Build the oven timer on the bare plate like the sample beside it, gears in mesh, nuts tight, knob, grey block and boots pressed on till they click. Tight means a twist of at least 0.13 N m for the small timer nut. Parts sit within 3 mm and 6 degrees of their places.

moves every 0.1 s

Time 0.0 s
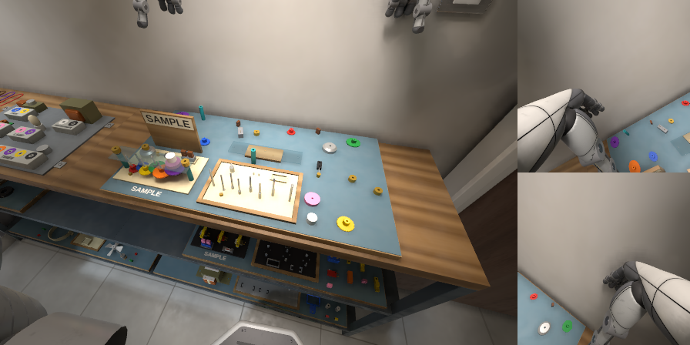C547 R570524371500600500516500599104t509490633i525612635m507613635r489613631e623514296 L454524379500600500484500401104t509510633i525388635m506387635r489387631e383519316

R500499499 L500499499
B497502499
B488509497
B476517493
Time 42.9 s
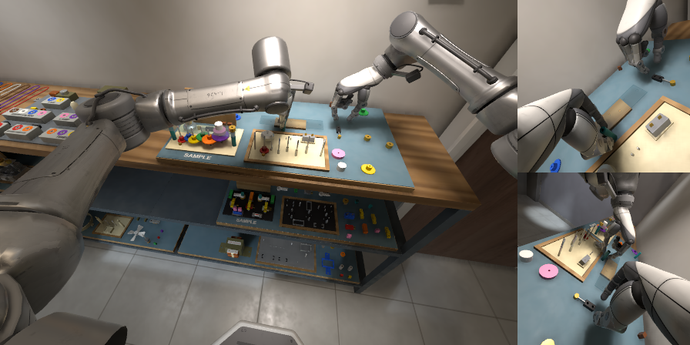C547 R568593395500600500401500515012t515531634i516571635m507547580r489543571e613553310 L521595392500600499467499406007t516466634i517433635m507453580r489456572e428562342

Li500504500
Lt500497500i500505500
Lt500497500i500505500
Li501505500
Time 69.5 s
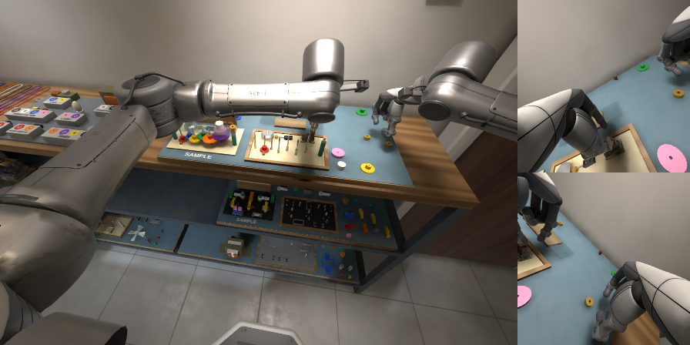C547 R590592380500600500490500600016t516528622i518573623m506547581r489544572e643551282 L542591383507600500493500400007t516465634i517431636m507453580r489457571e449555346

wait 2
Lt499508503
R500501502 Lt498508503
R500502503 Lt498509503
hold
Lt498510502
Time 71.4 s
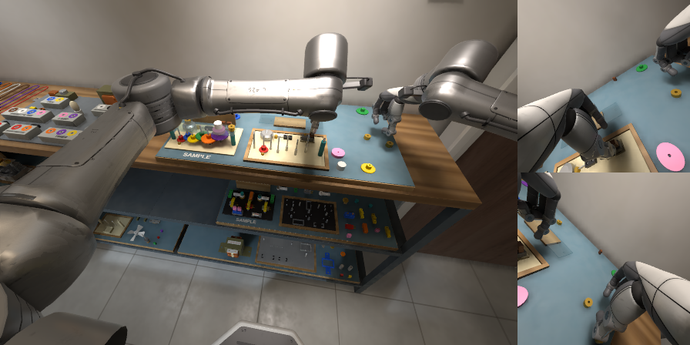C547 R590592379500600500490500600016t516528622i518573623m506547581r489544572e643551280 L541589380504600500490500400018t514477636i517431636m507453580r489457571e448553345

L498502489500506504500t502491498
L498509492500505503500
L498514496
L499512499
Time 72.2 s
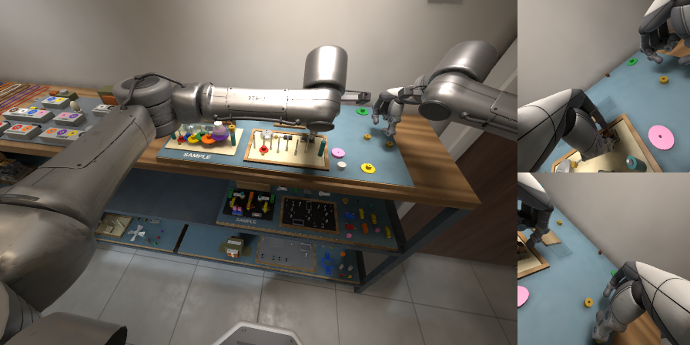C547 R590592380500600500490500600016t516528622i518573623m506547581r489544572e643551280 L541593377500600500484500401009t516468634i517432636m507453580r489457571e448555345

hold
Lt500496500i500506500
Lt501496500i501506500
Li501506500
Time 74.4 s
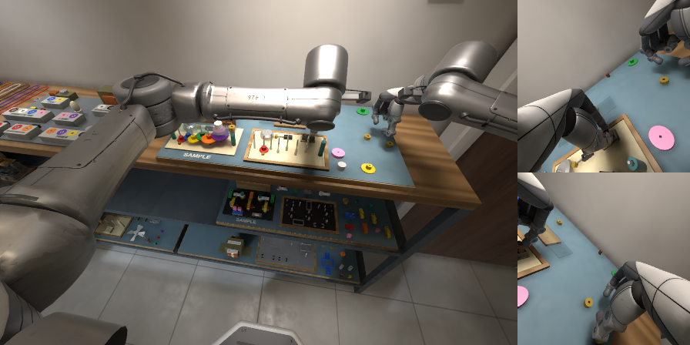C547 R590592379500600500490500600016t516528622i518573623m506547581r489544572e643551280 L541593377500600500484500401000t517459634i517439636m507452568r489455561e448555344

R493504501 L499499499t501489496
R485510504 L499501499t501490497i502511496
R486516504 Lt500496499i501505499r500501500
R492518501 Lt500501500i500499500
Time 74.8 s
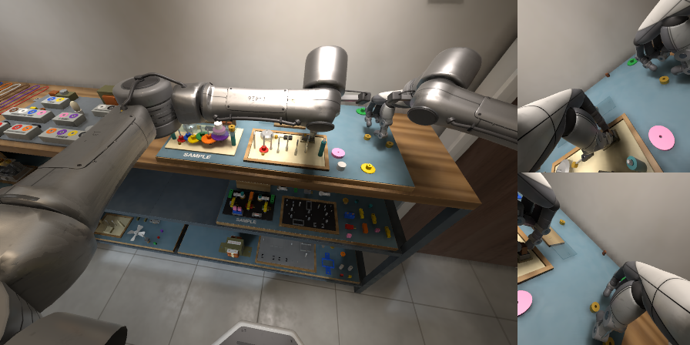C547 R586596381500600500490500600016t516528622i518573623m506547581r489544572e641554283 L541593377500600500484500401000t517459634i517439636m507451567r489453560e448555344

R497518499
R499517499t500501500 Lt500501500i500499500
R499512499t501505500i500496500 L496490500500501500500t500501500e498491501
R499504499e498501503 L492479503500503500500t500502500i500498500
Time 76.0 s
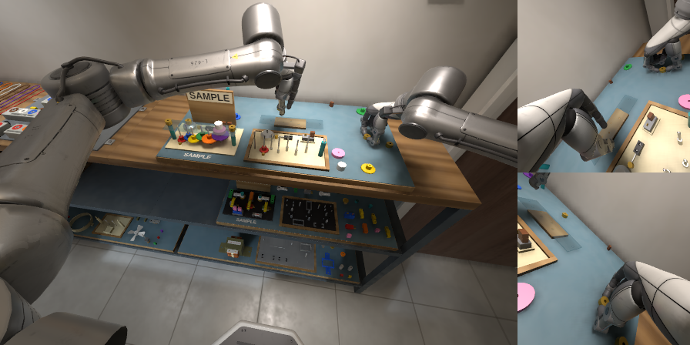C547 R585603381500600500490500600004t518538622i518569624m507547579r489544571e641557283 L520581390499600500442500418012t515469634i516430635m507452577r489457571e422548342

R482476500500498500500t500508497r500500497 L469495517500518499500m500500502
R467475499500496499500t500509497i501491497m500500497r500500497 L468495517500518500500m500500502
R455480500500496499500t501509497m500500497r500500497 L468496518500518500500
R450488500500495500500t501508497m500500497r500500497 L469496518500518500500m500500502
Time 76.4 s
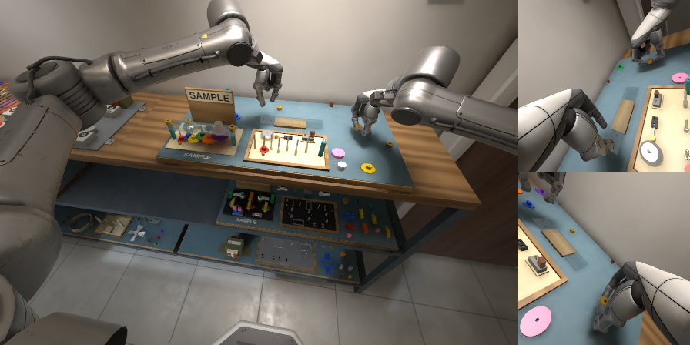C547 R576594381500600500487500599003t518538622i518568623m507547575r489544567e636554290 L508580397500600500425500434012t515469634i516429635m507453579r489457571e412547339

R449493500500495500500t500508497m500500497r500501497e476499528 L469496518500518500500
R450495499500495500500t500508497m500500497r500501497 L470495518500519500500
R449495499500495500500 L470495517500519500500
R449495499500495501500t500508498m500500497r500501497 L470496517500518500500
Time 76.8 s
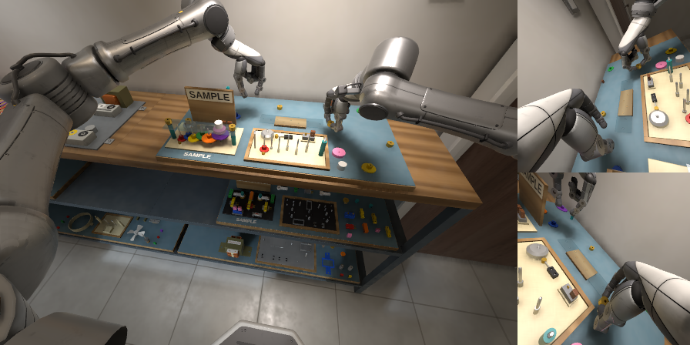C547 R552591381500600500479500598003t518538622i518568624m507547571r489545563e626553300 L494578406500600500409500460012t515469634i516429635m507453580r489457571e410546338

R449495500500495501500 L470500517500518500500
R449496500500495500500 L471505517501518501500
R449495500500495500500t500508497m500501499r500501499 L475514515501515501500e515503506
R449495499500495500500t500508497 L481523511500512501500e513507505
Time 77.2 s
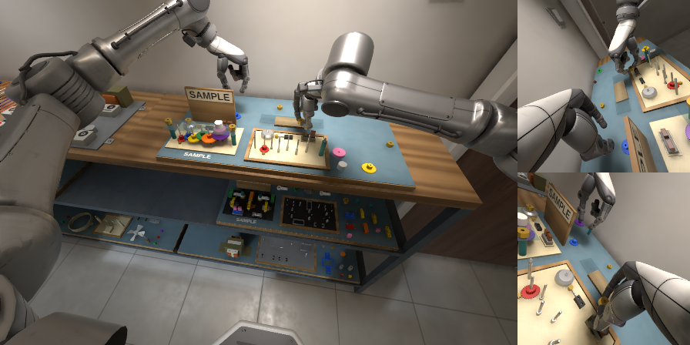C547 R530590382500600500472501596003t518538622i518568624m507547569r489546561e613553311 L482580414500600500401500483012t515469634i516429635m507453580r489457571e413547339

R450497499501495500500t500508497m500502499 L489527505500507500500e509510503
R452501499501495501500t500508497 L496526501500503500500e506512502
R464506499500496501500t500508497 L499516499e504509501
R477510499t500508497i502491496 L501506498e504505501
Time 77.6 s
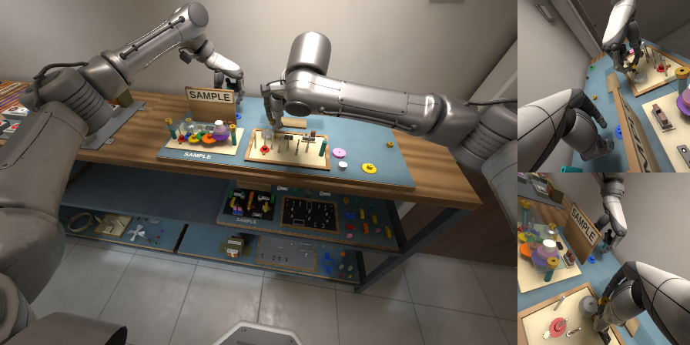C547 R511590382500600499465501594004t518538622i518568624m507549568r489546560e600554318 L479591415501600499400500490012t515469634i516429635m507453580r489457571e414551339

R489508498t500508498 Le505501502
Rt500508498
Rt500508497
R501500499501499500500t500508497
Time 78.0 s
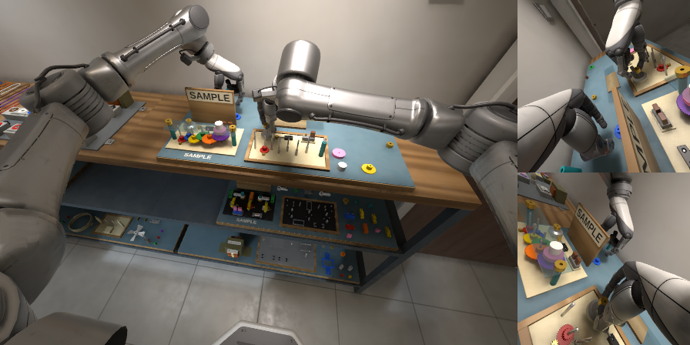C547 R508593382500600499465500594004t518538622i519568623m507549568r489546560e597556319 L479592415500600500401500490012t515469634i516429635m507453580r489457571e414552339

Rt500508497
R501499499500500500500t500508498
Rt500508498
Rt500508497
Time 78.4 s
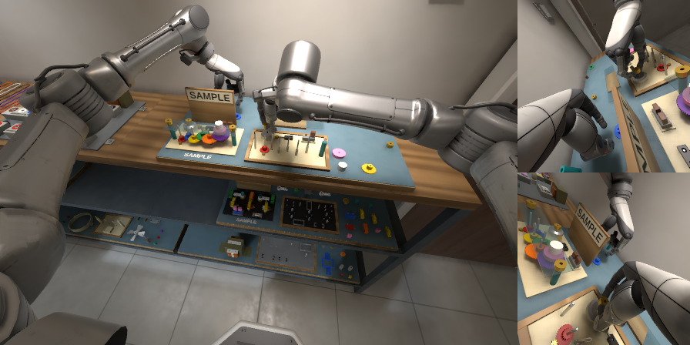C547 R508593382500600500464500593004t518538622i519567623m507549568r489546560e597556319 L479592415500600500401500490012t515469634i516429635m507453580r489457571e414552339

R501498498t500509497
R501497497t500509497 L502498498
Rt500508497
Rt500508497 L502498498
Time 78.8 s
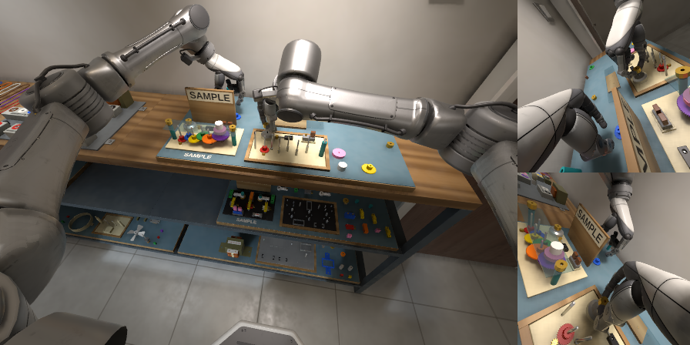C547 R508593381500600500464500593004t518538622i519568623m507549568r489546560e597556319 L480591415500600500401500490012t515469634i516429635m507453580r489457571e414552339

Rt500508497
Rt500508498
R501499498t500508498
R503500498t500508497
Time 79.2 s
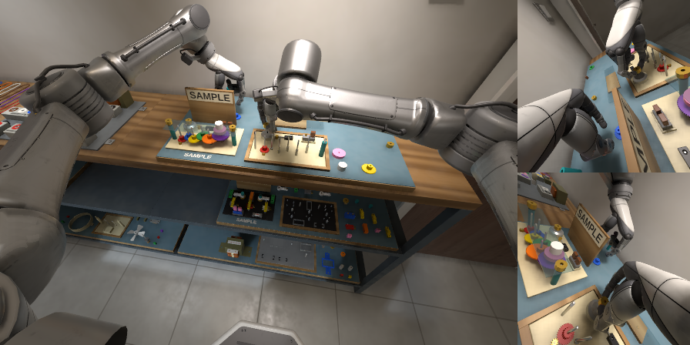C547 R508593381500600500464500593004t518538622i519567623m507549568r489546560e597556319 L480591415500600500401500490012t515469634i516429635m507453580r489457571e414552339

R505501499t500509497
R504502499t500509497
R502502499t500508497
R501502498t500508497
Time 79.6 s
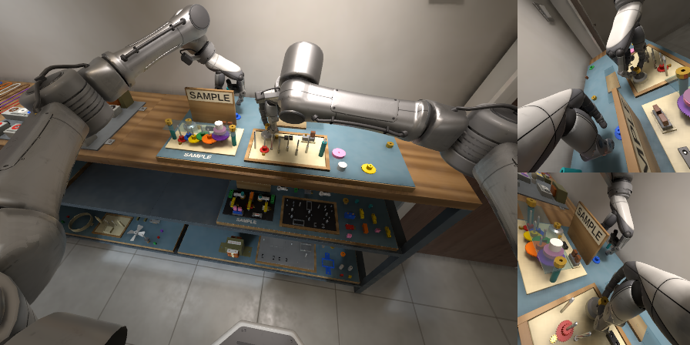C547 R509594381500600500464500593004t518538622i519567623m507549568r489546560e598556318 L480591415500600500401500490012t515469634i516429635m507453580r489457571e414552339

R500502498t500508497
Rt500508498
R501500499t500508498
Rt500508497
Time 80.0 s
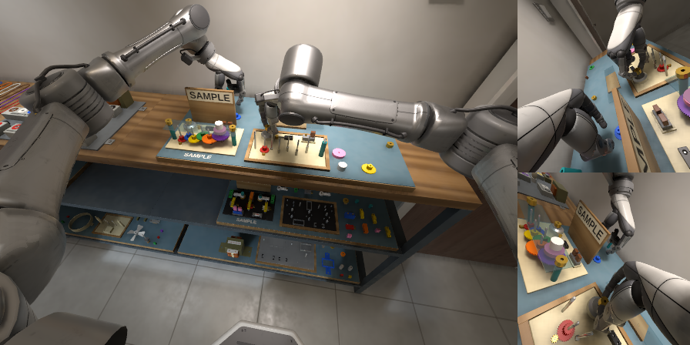C547 R509595381500600500464500593004t518538622i519567623m507549568r489546560e598557318 L480591415500600500401500490012t515469634i516429635m507453580r489457571e414552339

Rt500509497
R500499499
R499502499t500508497
R498505499t500507498i500493497
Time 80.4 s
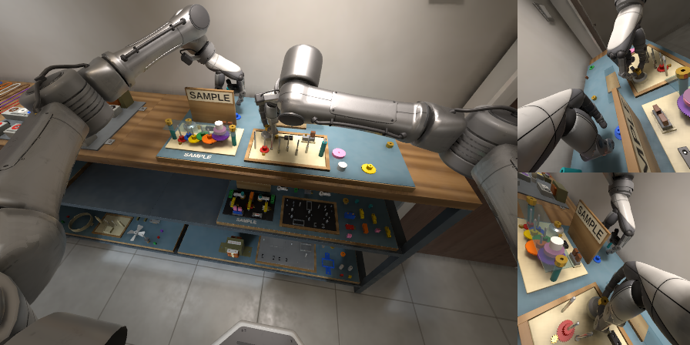C547 R509595381500600500464500593004t518538622i519567623m507549568r489546560e598557318 L480591415500600500401500490012t515469634i516429635m507453580r489457571e414552339

R499504499500504500500t500503499i500497499
R500501499500507500500t500499500i501500500
R500499499501506500500i500501500
R500499499501500500500i500501500
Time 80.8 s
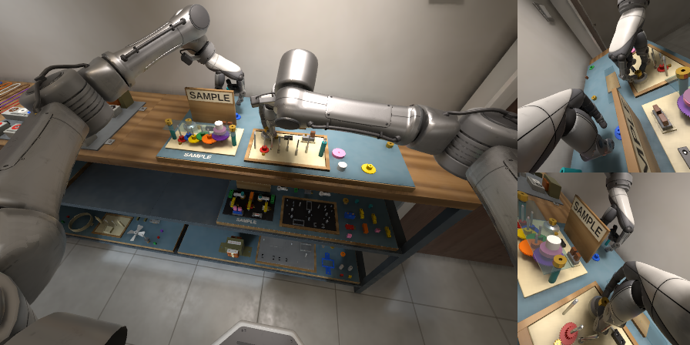C547 R509596381500600500470500595006t517536622i519568624m507549568r489546560e597558319 L480591415500600500401500490012t515469634i516429635m507453580r489457571e414552339

R500500499500479500500t500500499i500501500e509495497
R501500499499457500500t500498500i500503500
R502498499500447500500t500497500i500503500
R502498499500445501500i500502500
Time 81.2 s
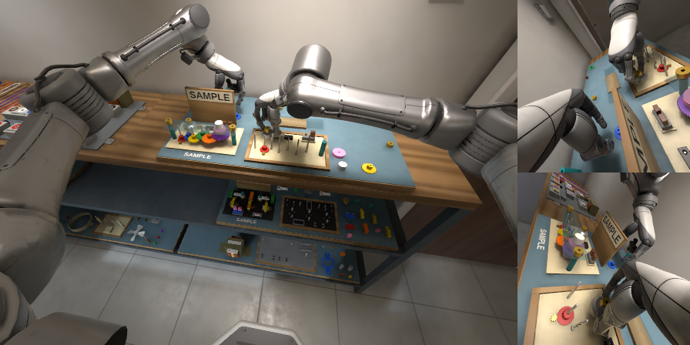C547 R509597381501600500429501570009t517534622i518571623m507549568r489546560e601555317 L480591415500600500401500490012t515469634i516429635m507453580r489457571e414552339

R501498500500445501500t500497500i500499500m500499504r500499504
R500497499500445501500t500501500i499500500m500498512r500497511
R499497499499444501500t501504500i500496500
R499498498499443501500i500495500
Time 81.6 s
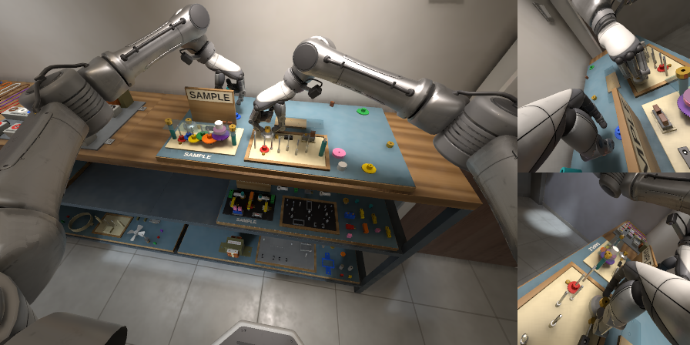C547 R509596382501600501400501498008t517534622i518571624m507547578r489543569e592554321 L480591415500600500401500490012t515469634i516429635m507453580r489457571e414552339

R499498498499442501500t501505500
R499498498499443500500t500501500i500499500
R499498497499459500500t500503499i501496498r500500499
Rt500506498i501492497m500500497r500500497
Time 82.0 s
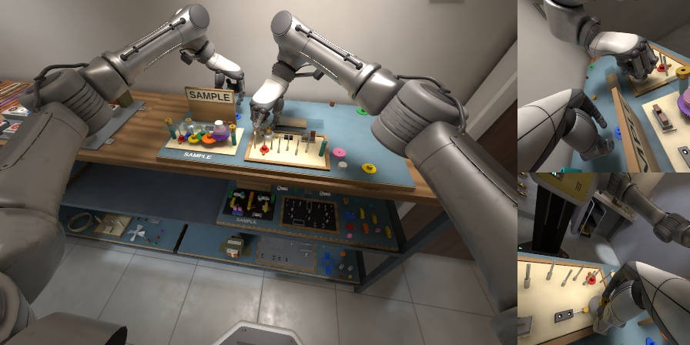C547 R509596382499600500428500431005t517536623i518568624m507547580r489543571e566550326 L480591415500600500401500490012t515469634i516429635m507453580r489457571e415552339

R501498497500512499500t501509497i501492497
R502498497500538499500t501509497m500500496r500500497e552508494
R502498497500552500500t501511496i501493497m500500497r500500497
R501498497500557501500t501510497m500500497r500500497
